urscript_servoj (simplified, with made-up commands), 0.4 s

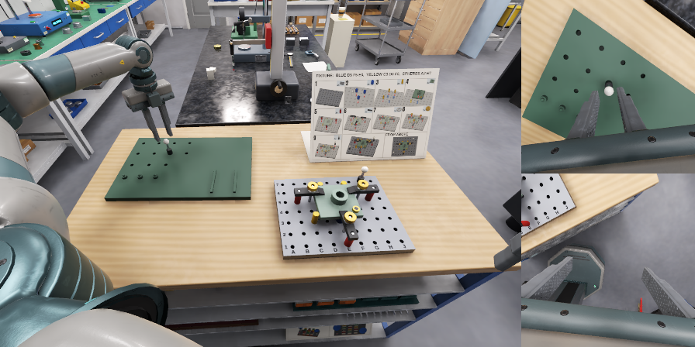R joints 103 55 -84 129 -74 98 -105, 453 -260 224, 0 0 -100, 0 -100 0, 128. L joints 91 80 -91 84 -90 90 -103, 520 662 100, 0 0 -100, 96 -30 0, 33. Torso joints 717. Base. Head 31 45. Camera 124 43 574, 61 36 -71, 51 -86 0
right: servoj([1.7973, 0.9644, -1.4644, 2.2445, -1.2857, 1.7154, -1.8336])
right: rq_move(0)
left: servoj([1.5835, 1.3908, -1.5875, 1.4687, -1.5679, 1.5651, -1.7925])
left: rq_move(189)
set_torso([0.717])
set_base([0.000, 0.000, 0.0000])
set_head([0.5395, 0.7837])

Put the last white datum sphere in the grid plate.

left: servoj([1.5553, 1.3868, -1.5972, 1.4677, -1.5689, 1.5273, -1.7898])
set_base([0.000, 0.000, -0.0003])
